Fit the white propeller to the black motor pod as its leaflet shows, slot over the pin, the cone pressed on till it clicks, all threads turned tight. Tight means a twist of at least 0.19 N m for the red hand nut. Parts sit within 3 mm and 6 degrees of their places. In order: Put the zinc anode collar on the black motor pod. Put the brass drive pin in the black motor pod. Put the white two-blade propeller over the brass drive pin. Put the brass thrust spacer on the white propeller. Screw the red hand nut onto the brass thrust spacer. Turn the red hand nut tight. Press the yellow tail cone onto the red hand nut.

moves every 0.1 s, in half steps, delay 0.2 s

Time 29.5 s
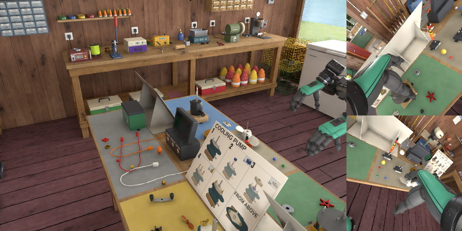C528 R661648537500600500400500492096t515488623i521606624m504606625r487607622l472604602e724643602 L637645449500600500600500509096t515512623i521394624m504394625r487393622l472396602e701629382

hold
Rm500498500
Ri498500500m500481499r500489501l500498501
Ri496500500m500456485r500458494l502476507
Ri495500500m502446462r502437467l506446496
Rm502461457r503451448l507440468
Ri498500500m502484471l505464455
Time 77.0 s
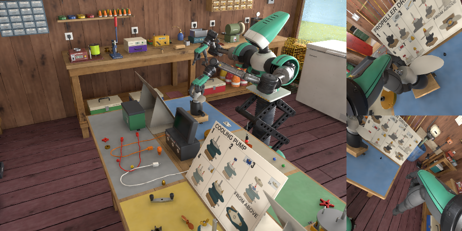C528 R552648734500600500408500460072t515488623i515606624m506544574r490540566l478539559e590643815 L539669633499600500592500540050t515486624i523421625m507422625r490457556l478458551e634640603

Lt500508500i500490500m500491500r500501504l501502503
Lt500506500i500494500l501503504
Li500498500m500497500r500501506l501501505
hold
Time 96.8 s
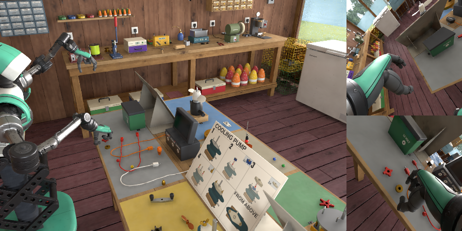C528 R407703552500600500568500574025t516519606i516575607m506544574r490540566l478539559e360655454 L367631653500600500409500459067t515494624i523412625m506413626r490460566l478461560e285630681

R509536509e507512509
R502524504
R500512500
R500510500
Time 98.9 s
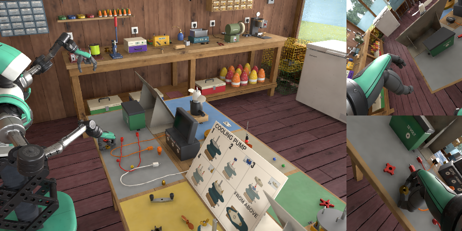C528 R410714555500600500568500574014t517525606i517565607m506543572r490540564l479539558e363660457 L367631653500600500409500459067t515494624i523412625m506413626r490460566l478461560e285630681

Rm500500497r500500497l500500498
hold
Rm500500497r500501497l500501498
hold
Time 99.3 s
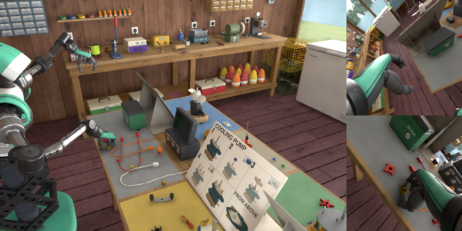C528 R410714555500600500568500574013t517526607i517566608m506544567r490540560l479540554e363660457 L367631653500600500409500459067t515494624i523412625m506413626r490460566l478461560e285630681

Rt500507497m500500497l500501498
Rm500501498r499501499l500501498
Lt500501500m500501500
Lt500505501i499495501m499512496
Rr500501499 Lt500511500i496488500m499534479
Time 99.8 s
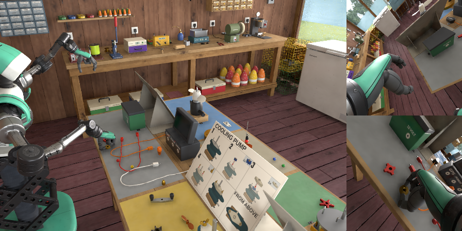C528 R410714555500600500568500574014t517526607i517566608m506544564r490541557l478541552e363660457 L367631653500600500409500459067t515494624i523412625m506413626r490460566l478461560e285630681

Lt500515499i494488499m500539462
Lt500513498i494489498m501527460
hold
Li498497499
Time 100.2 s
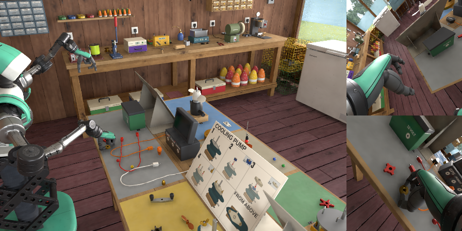C528 R410714555500600500568500574014t517526607i517566608m506544563r490542556l478541551e363660457 L367631653500600500409500459066t515505625i519401626m505447603r490460566l478461560e285630681

Lm500500494
hold
R500494500 L503508492500504500500t500495501i500510501
R500478500500502500500 L510522475500510500500t500489501i500516500
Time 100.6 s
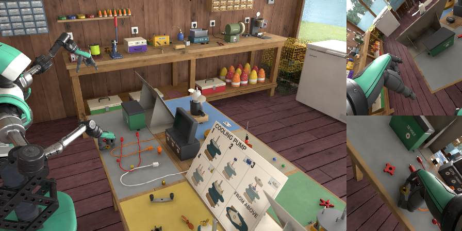C528 R410714555500600500568500574014t517526607i517566608m506544563r490542556l478541551e363660457 L367631653500600500409500459072t515512623i515395624m506457577r490460566l478461560e285630681

R500458500500506500500 L518540454500516500500t500488501i500515496
R500438502500510500500 L525554436500522500500t500489499i500513488
R500426502500510500500 L528564425500526500500t500489493i501512484
R502418502500512500500 L529568421498528500500t500487485i501510488
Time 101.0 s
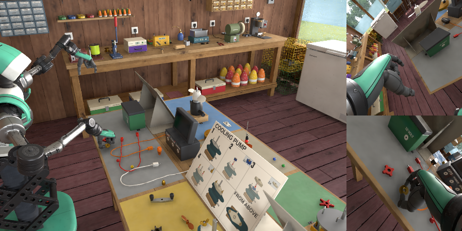C528 R410710555500600500569500572014t517526607i517566608m506544563r490542556l478541551e363659457 L369636648500600500407500464053t515502624i515411623m506457575r490460566l478461560e287632681

R502414502500512500500 L531570419498530500500t500490485i500503495
R502414502500512500500 L531570419500530500500t501491489i500503499e535522489
R500416502500512500500 L531570419500530500500t499500501i500504499
R500414502500512500500 L531568419498528498500t500496502i502509497m500500497r500500498l501500498
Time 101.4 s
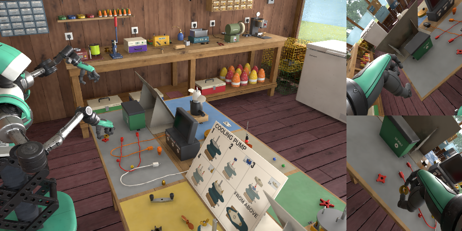C528 R410694555500600500575500567014t517526607i517566608m506544563r490542556l478541551e365657458 L375649633500600500402500483031t516486611i516424608m506457574r490460566l478461560e293637679

R500414504500512500500 L531570419498530498500t500497498i500501500m500500499r500500499l501500500
R502414504500512502500 L531570421498530498500t501491494i500504499m500500499r500500498l500500499
R502416504498512502500 L531570421500528498500t501487494i501508498m500500497r500500497l500500498
R502416502498512500500 L531570421500528498500t500501499i499497501m500500501r500500501l500500501e546528470
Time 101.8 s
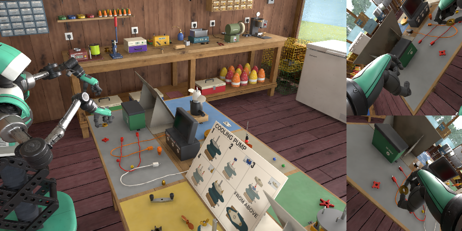C528 R410679556500600500579499561014t517526607i517566608m506544563r490542556l478541551e369655462 L381662618500600500400500501024t515482610i517431606m506456573r490460565l479461559e302642676

R500414502500512500500 L531570421500530500500i499493502e545528468
R500414502500512500500e529472538 L531570421498530500500t500507502e545530464
R502416502500512500500 L531572421498528498500
R502420502500512500500 L531572423500528498500
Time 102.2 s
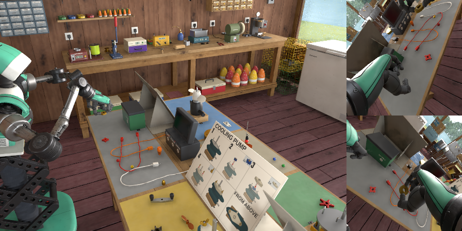C528 R411660556500600500585500553014t517526607i517566608m506544563r490542556l478541551e375652470 L388678600499600501403499524019t516477605i517429607m506457573r490460565l479461559e312648669

R500428502500510500500e521466534 L528570429500526498500
R500440502500510500500e514460525 L525564440500524498500
R500454502e507462513 L518552456498520498500
R500468500500504500500e503470506 L512538473498514498500
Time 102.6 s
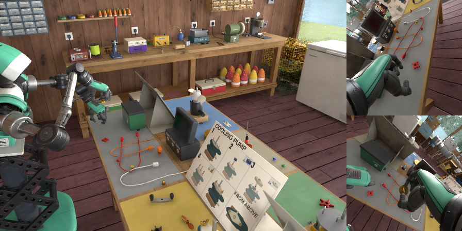C528 R411643557500600500589500546014t517526607i517566608m506544563r490542556l478541551e380646477 L395692584499600501410499543023t516479607i517427607m506457574r490460566l479461560e320655660

R498478500e500476502 L507524487500508498500
R498486500500502500500e498480498 L504516496
R500492500e498486496 L500510498500502500500
hold
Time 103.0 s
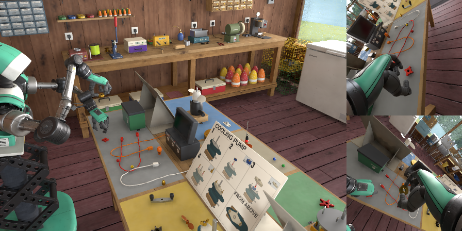C528 R411637557500600500590500543014t517526607i517566608m506544563r490542556l478541551e381639479 L397701578500600500415500552023t516479607i517427607m506457574r490460566l479461560e323659656

R500500500
hold
hold
hold
